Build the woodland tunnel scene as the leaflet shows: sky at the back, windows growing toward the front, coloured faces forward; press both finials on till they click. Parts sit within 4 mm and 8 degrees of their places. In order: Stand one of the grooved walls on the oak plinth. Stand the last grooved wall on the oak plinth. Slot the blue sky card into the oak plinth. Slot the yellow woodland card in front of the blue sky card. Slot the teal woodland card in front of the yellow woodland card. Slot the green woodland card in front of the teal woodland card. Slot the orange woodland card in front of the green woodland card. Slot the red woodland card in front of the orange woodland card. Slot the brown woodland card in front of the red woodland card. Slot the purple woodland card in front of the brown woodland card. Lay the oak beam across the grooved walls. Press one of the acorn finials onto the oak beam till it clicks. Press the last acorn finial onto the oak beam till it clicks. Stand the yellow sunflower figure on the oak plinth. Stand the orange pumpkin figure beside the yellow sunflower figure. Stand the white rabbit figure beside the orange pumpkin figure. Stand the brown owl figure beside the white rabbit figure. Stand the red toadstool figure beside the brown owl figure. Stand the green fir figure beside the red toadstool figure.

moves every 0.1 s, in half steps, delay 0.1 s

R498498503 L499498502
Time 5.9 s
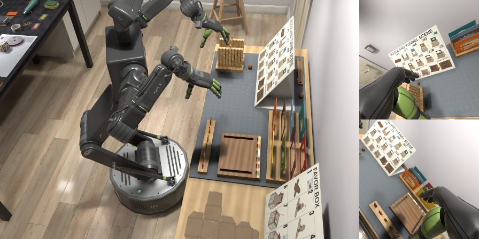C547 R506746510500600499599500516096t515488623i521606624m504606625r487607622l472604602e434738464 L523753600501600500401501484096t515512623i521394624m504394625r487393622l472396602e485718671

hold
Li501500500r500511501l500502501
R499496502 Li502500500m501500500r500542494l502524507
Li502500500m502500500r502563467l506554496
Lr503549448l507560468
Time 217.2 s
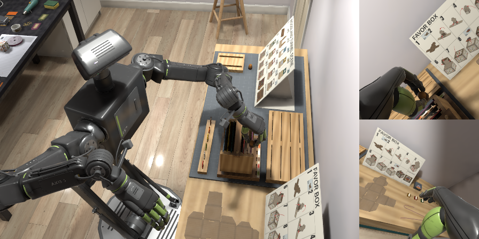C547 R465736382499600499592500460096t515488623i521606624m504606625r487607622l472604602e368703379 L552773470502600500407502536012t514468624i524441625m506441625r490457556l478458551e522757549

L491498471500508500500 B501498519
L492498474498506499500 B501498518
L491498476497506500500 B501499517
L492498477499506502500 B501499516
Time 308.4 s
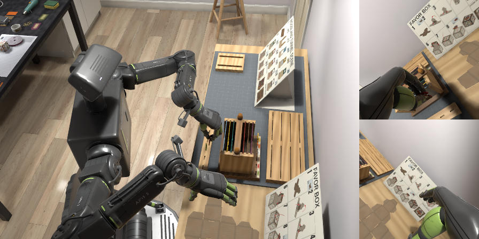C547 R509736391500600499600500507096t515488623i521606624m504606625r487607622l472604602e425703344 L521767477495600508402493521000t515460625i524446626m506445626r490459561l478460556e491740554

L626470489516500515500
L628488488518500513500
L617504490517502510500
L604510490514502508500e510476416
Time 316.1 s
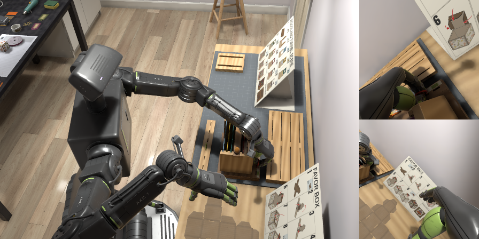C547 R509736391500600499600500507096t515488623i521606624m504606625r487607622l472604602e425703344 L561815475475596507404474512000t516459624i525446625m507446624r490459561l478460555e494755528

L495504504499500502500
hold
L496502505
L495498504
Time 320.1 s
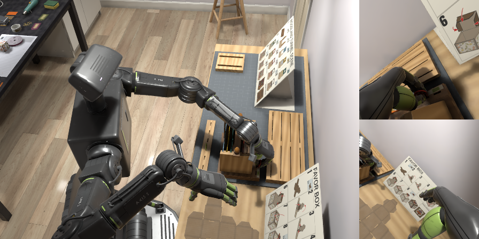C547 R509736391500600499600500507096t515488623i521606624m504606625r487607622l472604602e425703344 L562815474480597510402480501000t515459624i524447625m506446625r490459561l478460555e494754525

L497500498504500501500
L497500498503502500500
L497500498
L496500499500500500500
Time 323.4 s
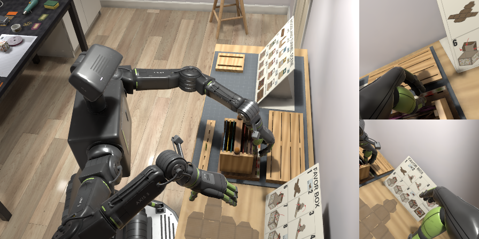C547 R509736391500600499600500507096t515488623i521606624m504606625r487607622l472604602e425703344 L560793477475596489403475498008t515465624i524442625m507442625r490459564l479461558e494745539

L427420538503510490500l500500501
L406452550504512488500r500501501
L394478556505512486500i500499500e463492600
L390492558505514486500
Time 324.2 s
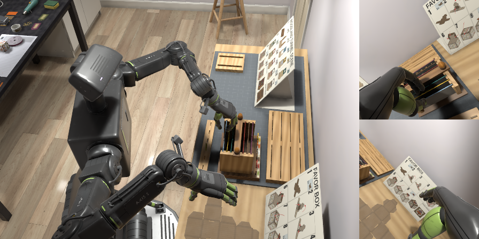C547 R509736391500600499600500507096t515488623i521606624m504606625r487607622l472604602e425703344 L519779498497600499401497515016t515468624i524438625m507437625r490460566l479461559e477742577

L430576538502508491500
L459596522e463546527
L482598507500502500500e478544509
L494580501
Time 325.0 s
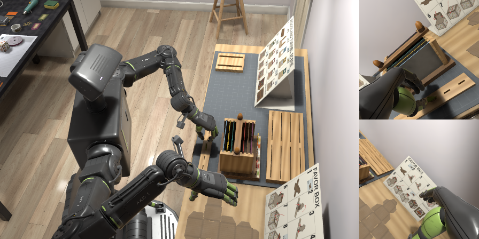C547 R509736391500600499600500507096t515488623i521606624m504606625r487607622l472604602e425703344 L509806503501600500402501519016t515468624i524438625m507437625r490460566l479461559e467756584

L497498500
L499502502
L499516502501502498500
L497530500t500499500m500501500
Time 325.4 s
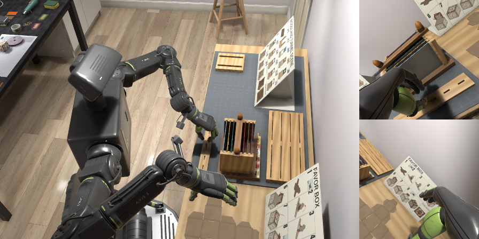C547 R509736391500600499600500508096t515488623i521606624m504606625r487607622l472604602e425703344 L510806503501600500402501519016t515468624i524438625m507437625r490460566l479461559e467757584

L497534500t500495499i500502500m499503499r500499498l500500499
L496532502502500501500t500499500i500499500m500501500r500499500l501500500
L496530502t500496499i500502499m500502499r500500499l500500499
L499528502t500501500i500501500m500500501r500500501l500500501
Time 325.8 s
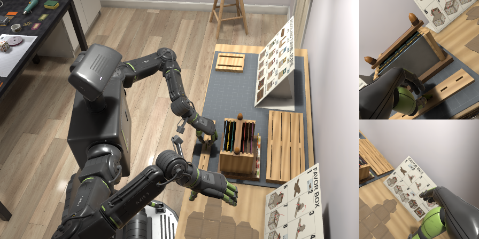C547 R509736391500600499600500507096t515488623i521606624m504606625r487607622l472604602e425703344 L509814503501600501402500520012t515466624i524438625m506439625r490459565l479461559e466761583

L499518502
Lt500502501
Lm500500499
Lt500496500i500505500m500506499
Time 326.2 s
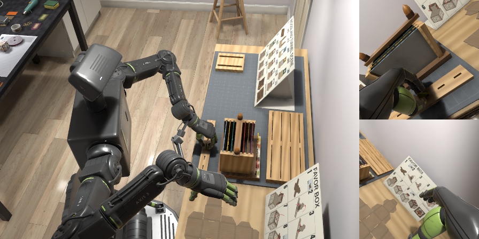C547 R509736391500600499600500507096t515488623i521606624m504606625r487607622l472604602e425703344 L509817503501600501402500520012t515467624i524439625m506440625r490459566l478461560e466762582

Lt500495500
Lt500495500i500505500
Lt500496500i500505500m500505500
Lt500495500i500505500
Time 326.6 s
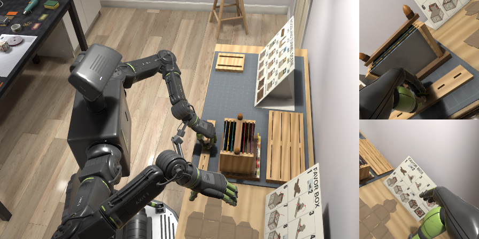C547 R509736391500600499600500507096t515488623i521606624m504606625r487607622l472604602e425703344 L509817503501600501402501520001t515462625i524445626m506445625r490459566l478461560e466762582

Lt500499500i500501500m500500499
Lt501495498i499501499m500500499r500500498l501499498
Lr500500497l501500497
Lt501493498i499504499m500504499
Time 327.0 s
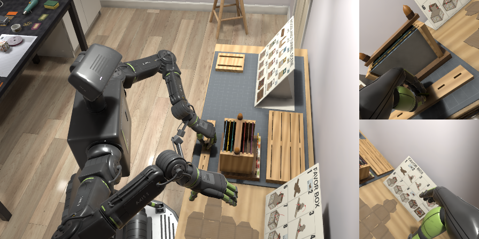C547 R509736391500600499600500507096t515488623i521606624m504606625r487607622l472604602e425703344 L509817503501600501402501519000t515461624i524445626m506445625r490459564l479461558e466762582

Lt500495499r500500497l500500498
Ll500499498
Lt500494498
hold
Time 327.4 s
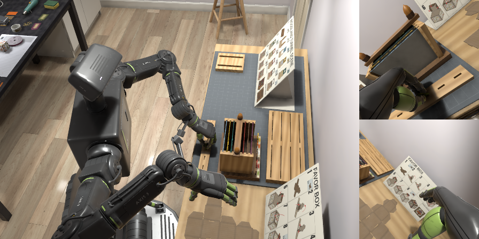C547 R509736391500600499600500507096t515488623i521606624m504606625r487607622l472604602e425703344 L509817503501600501402501519000t515461625i524447626m507446625r490460562l479460555e466762582

L497496500
L497488500
L499476502
L499464502e506478505
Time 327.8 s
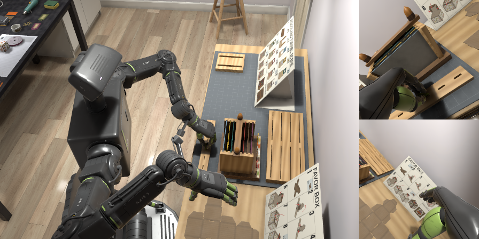C547 R509736391500600499600500507096t515488623i521606624m504606625r487607622l472604602e425703344 L509815503501600501402501520000t515461625i524447626m507446625r490460562l479460555e466761583

L499452502e509472504
L500424503e511462506
L500398503e514448505
L500380500e518436503
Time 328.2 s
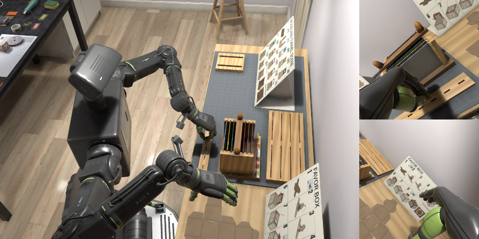C547 R509736391500600499600500507096t515488623i521606624m504606625r487607622l472604602e425703344 L510796503501600501402501520000t515461625i524447626m507446625r490460561l479460555e468753584

L505376496
L531392478505500504500
L561418455508500509500
L586454434512502511500
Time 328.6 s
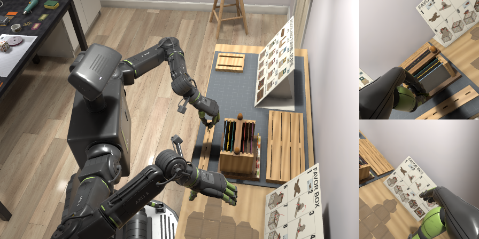C547 R509736392500600499600500507096t515488623i521606624m504606625r487607622l472604602e425703344 L516777499498600504402497520000t515461625i524447626m507446625r490460561l479460555e477741576

L598484426514502511500
L603498422516502512500e565476382
Re500500500 L602500424514502511500e553474375
L597500430514502508500
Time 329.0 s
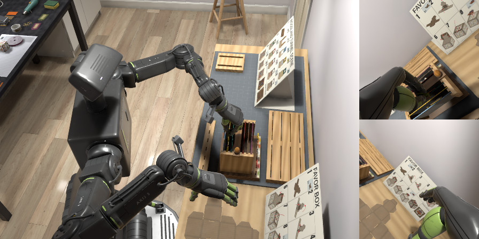C547 R509736391500600499600500507096t515488623i521606624m504606625r487607622l472604602e425703344 L540775480487598516404483520000t515461625i524447626m507446625r490460561l479460555e491735552

L588502438514500508500
L577504447511500506500
L562508457510502503500
L555512463509502502500
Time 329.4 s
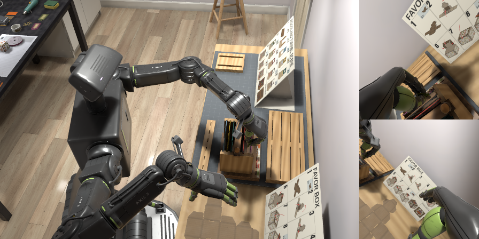C547 R509736391500600499600500507096t515488623i521606624m504606625r487607622l472604602e425703344 L555776469480595525405475519000t515461624i524447626m507446625r490460561l479460555e496733527

L552516467508500503500
L538550476506500502500
L520594487
L507620500
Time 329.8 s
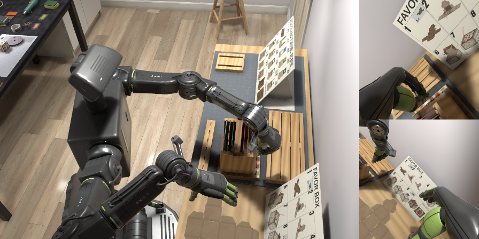C547 R509736391500600499600500507096t515488623i521606624m504606625r487607622l472604602e425703344 L562787464478593528406472519000t515461624i524447626m507446625r490460561l479460555e494737509

L501620506
L496600505
L496574502
L497538500
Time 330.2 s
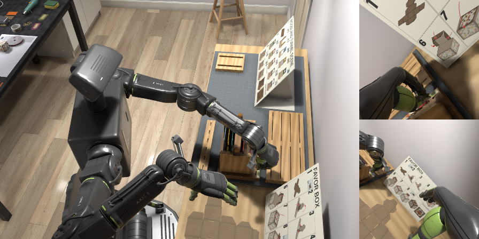C547 R509736391500600499600500507096t515488623i521606624m504606625r487607622l472604602e425703344 L563808464478594528406473519000t515461624i524447626m507446625r490460561l479460555e493749507

L496514502501500498500t501494499i500503499r500499499
L496500502
hold
hold
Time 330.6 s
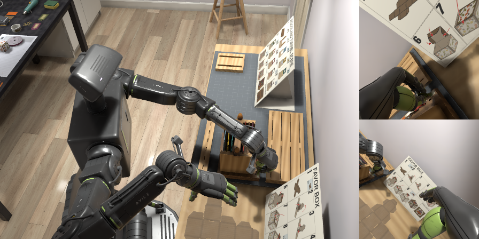C547 R509736391500600499600500507096t515488623i521606624m504606625r487607622l472604602e425703344 L562811464479594528405473518000t515461625i524447626m507446625r490459561l479460555e492750506

hold
L492502504499496494500e504498511
L489506504500492490500e507500520
L491506506500494493500
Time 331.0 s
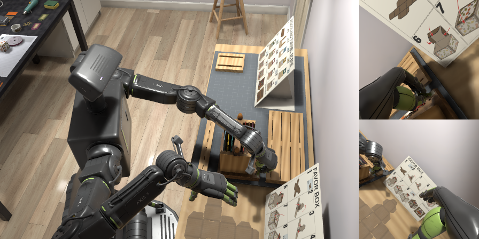C547 R509736391500600499600500507096t515488623i521606624m504606625r487607622l472604602e425703344 L562811464482594528404477516000t515461625i524447626m507446625r490459561l479460555e493749509

hold
hold
hold
L497496500
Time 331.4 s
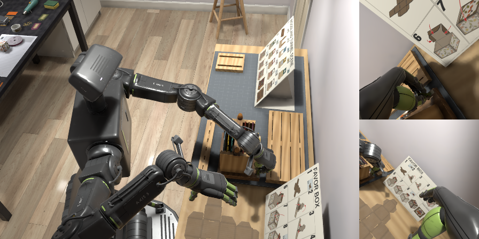C547 R509736391500600499600500507096t515488623i521606624m504606625r487607622l472604602e425703344 L562812465482594528404477515000t515461625i524447626m507446625r490459561l479460555e493750510

L497496500503498500500
hold
hold
L498500503
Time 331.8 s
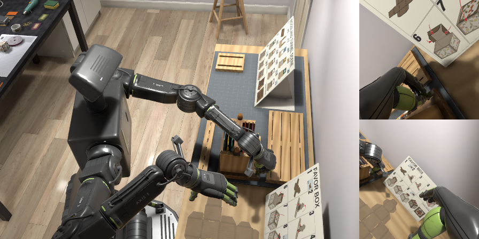C547 R509736391500600499600500507096t515488623i521606624m504606625r487607622l472604602e425703344 L562812464482594529404477513000t515461625i524447626m507446625r490459561l479460555e493750509

L498504503
L496506502
L496506502
hold
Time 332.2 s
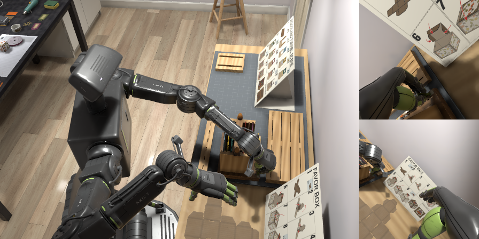C547 R509736391500600499600500507096t515488623i521606624m504606625r487607622l472604602e425703344 L562813464482594529404477513000t515461625i524447626m507446625r490459561l479460555e493750508

hold
hold
L496492502t502494498i499502499
L497486500
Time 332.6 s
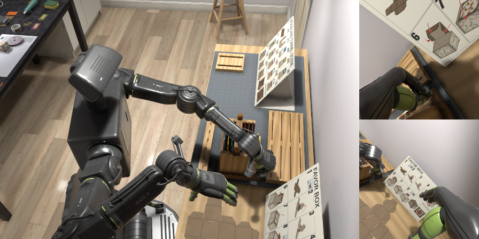C547 R509736391500600499600500507096t515488623i521606624m504606625r487607622l472604602e425703344 L561813464482594529404477514000t515461625i524446626m507446625r490459561l479460555e493750509

L499486502
hold
hold
hold
L495502504499506502500
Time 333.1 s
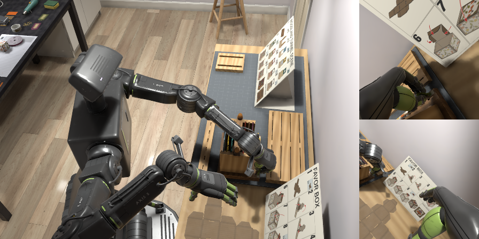C547 R509736391500600499600500507096t515488623i521606624m504606625r487607622l472604602e425703344 L562812464482594529404477514000t516461625i524446626m507446625r490459561l479460555e493750509

L495504504496512502500
hold
L498500503
L496498502500500500500
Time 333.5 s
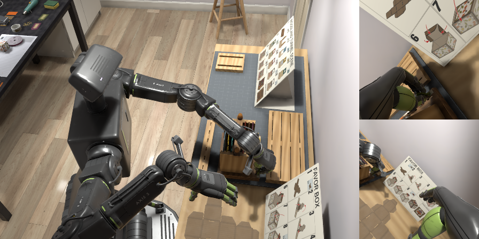C547 R509736391500600499600500507096t515488623i521606624m504606625r487607622l472604602e425703344 L561813464483594528405477519000t516461625i524446626m507447625r490459561l479460555e493750511

hold
hold
L498498503
L499500504500502500500
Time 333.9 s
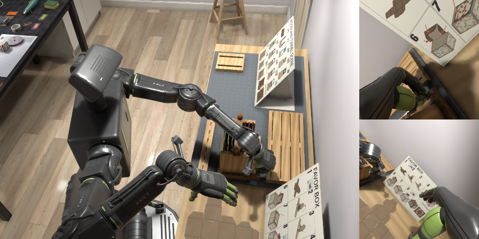C547 R509736391500600499600500507096t515488623i521606624m504606625r487607622l472604602e425703344 L561813464483594529405477519000t516461625i524446626m507447625r490459561l479460555e493750511

hold
hold
L497500500
L496504502
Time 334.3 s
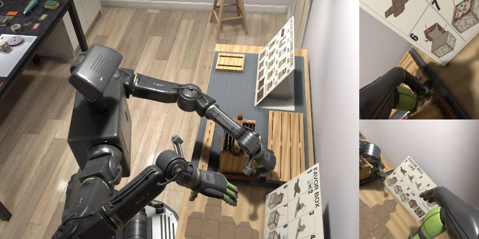C547 R509736391500600499600500507096t515488623i521606624m504606625r487607622l472604602e425703344 L562813465483594529405476520000t516461625i524446626m507447625r490459561l479460555e493751511

L496506502
L496508502
hold
Lt500494498
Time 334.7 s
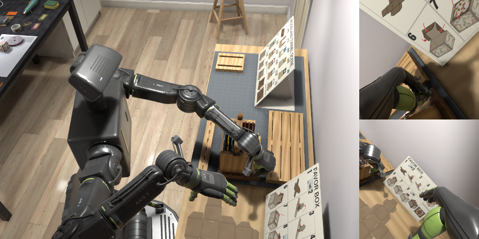C547 R509736391500600499600500507096t515488623i521606624m504606625r487607622l472604602e425703344 L561815464483594529405476520000t516461625i524446626m507447625r490459561l479460555e493752510

hold
hold
hold
L496498502500498500500
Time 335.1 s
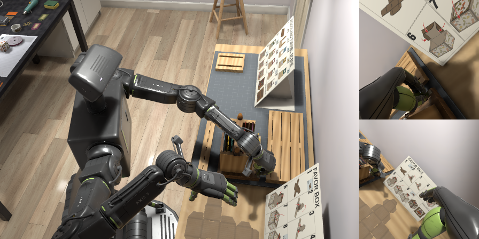C547 R509736391500600499600500507096t515488623i521606624m504606625r487607622l472604602e425703344 L561815464483594529405476520000t516461625i524446626m507447625r490459561l479460555e493752510

L497498500500496500500
hold
L496500499500498497500
L496500499500498497500
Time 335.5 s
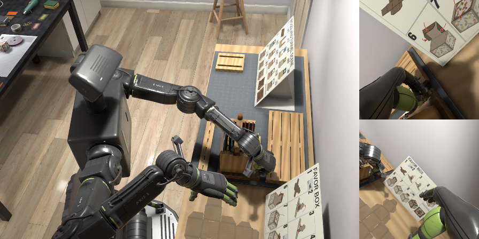C547 R509736391500600499600500507096t515488623i521606624m504606625r487607622l472604602e425703344 L561815464483594528404477518000t516461625i524446626m507447625r490459561l479460555e493752510

L496498502500498500500
hold
L498500503496498505500
L496500505492498507500
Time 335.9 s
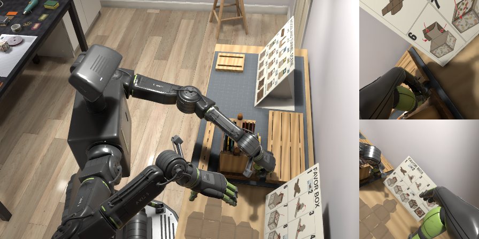C547 R509736391500600499600500507096t515488623i521606624m504606625r487607622l472604602e425703344 L561815464480594527405475517000t516461625i524446626m507447625r490459561l479460555e493752509

L497500508491496508500
L497500508491496508500
L497500508490496510500
L497502508490496510500t499494498
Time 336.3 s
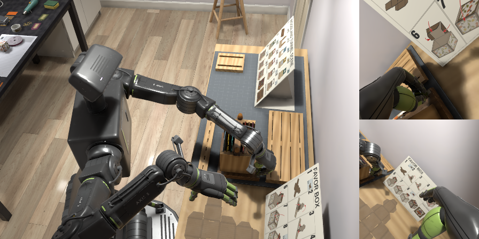C547 R509736391500600499600500507096t515488623i521606624m504606625r487607622l472604602e425703344 L561815465474594520406471516000t516461625i524446626m507447625r490459561l479460555e493752509

L497502508492496511500
L494502508493496510500
L496504509492496511500
L497508510493496512500
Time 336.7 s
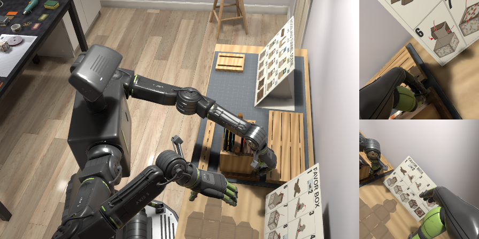C547 R509736391500600499600500507096t515488623i521606624m504606625r487607622l472604602e425703344 L561816466464593513408463515000t515461625i524446626m507447625r490459561l479460555e492752506

L494508508494496511500
L491506508497496508500e482490447
L491502508498498503500e487494458
L492500507499500502500e493496480
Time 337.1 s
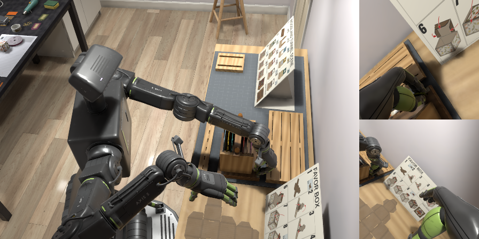C547 R509736391500600499600500507096t515488623i521606624m504606625r487607622l472604602e425703344 L560817466459591510410458515000t514461625i524446626m507447625r490459561l479460555e489750496

Le500498497
hold
hold
hold
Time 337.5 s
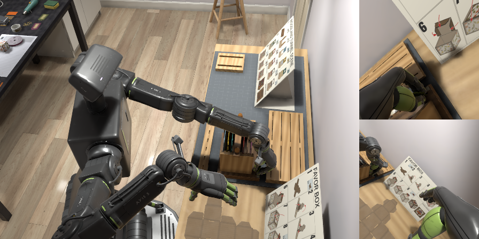C547 R509736391500600499600500507096t515488623i521606624m504606625r487607622l472604602e425703344 L560817467459591509410458515000t514461624i524446626m507447625r490459561l479460555e489749495

hold
hold
Lt502494498
hold
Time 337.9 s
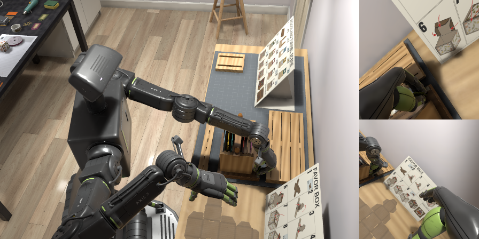C547 R509736391500600499600500507096t515488623i521606624m504606625r487607622l472604602e425703344 L560817466459591510410458515000t515460624i524446626m507447625r490459561l479460555e489749495

L496490502e509502522
L494478501e519502549
L492468504
L494458505
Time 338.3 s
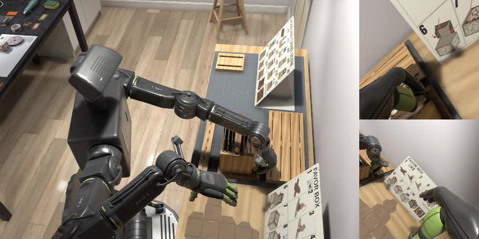C547 R509736391500600499600500507096t515488623i521606624m504606625r487607622l472604602e425703344 L560812466460591510410459515000t515460624i524446626m507447625r490459561l479460555e492749504

L495436504
L494410501
L492390501
L485382506500500500500
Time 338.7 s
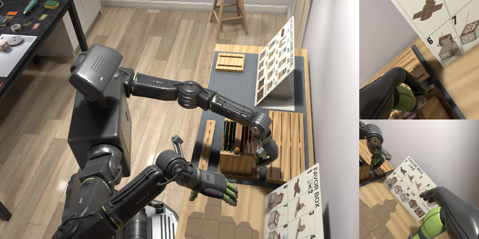C547 R509736391500600499600500507096t515488623i521606624m504606625r487607622l472604602e425703344 L560796466460591510410459515000t515460624i524446626m507447625r490459561l479460555e494742510

Re504500501 L474400515501502496500e510450557
L461430526502502491500e510462584
L453450533503502492500e502474581
L447460535502504491500e499482579
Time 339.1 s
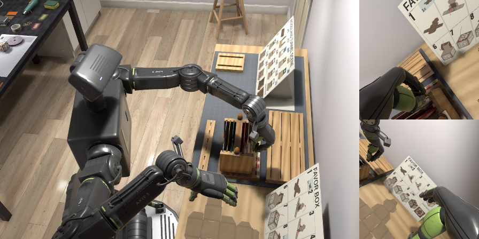C547 R509736391500600499600500507096t515488623i521606624m504606625r487607622l472604602e425703344 L553779471466593512408464515000t515460624i524446626m507447625r490459561l479460555e496733527

L431478543504504488500
L421482549505506484500
L410494560506506482500
L403498567506506479500
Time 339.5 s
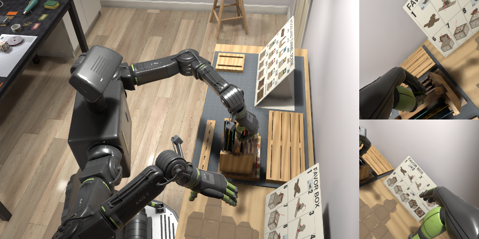C547 R509736391500600499600500507096t515488623i521606624m504606625r487607622l472604602e425703344 L535775483481597517404478518000t515460624i524446626m507447625r490459561l479460555e492732548

L395502571507508478500
L392508572508508476500e459496589
L401532566508506479500
L415564557506506482500
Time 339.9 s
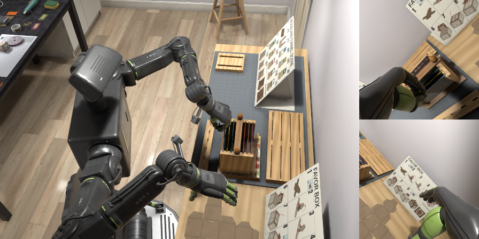C547 R509736391500600499600500507096t515488623i521606624m504606625r487607622l472604602e425703344 L515780498500597523403495522000t515460624i524446626m507447625r490459561l479460555e484732568

L440596540504504491500
L471610523501502496500
L487616510501502498500e491564506
L494612505e494558498
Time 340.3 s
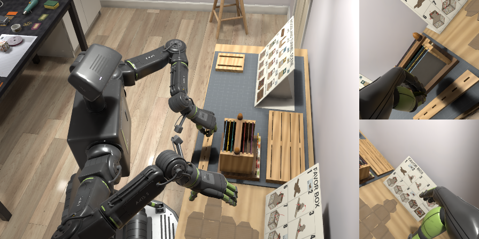C547 R509736391500600499600500507096t515488623i521606624m504606625r487607622l472604602e425703344 L509804502504597524403498524000t515460624i524446626m507447625r490459561l479460555e479745573

L496590502e496548492
L496568502e495540494
L498538503e498520493
L498514503e498508499
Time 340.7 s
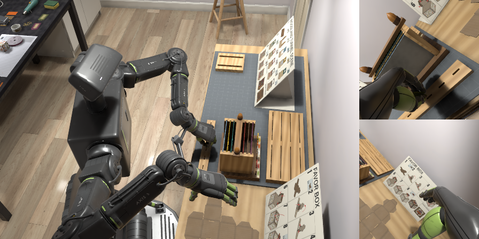C547 R509736391500600499600500507096t515488623i521606624m504606625r487607622l472604602e425703344 L509816502504597524403498523000t515460624i524446626m507447625r490459561l479460555e478753572

hold
hold
L499502502497502500500
L498504499495506504500t500495499i499504499
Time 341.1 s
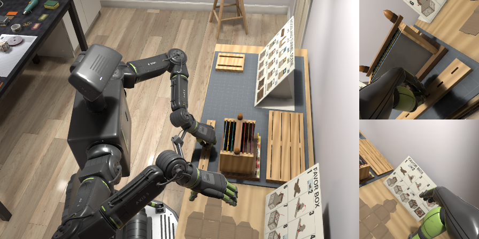C547 R509736391500600499600500507096t515488623i521606624m504606625r487607622l472604602e425703344 L509817502503597523403498525000t515460624i524446626m507447625r490459561l479460555e478753573

hold
L499500502
hold
hold
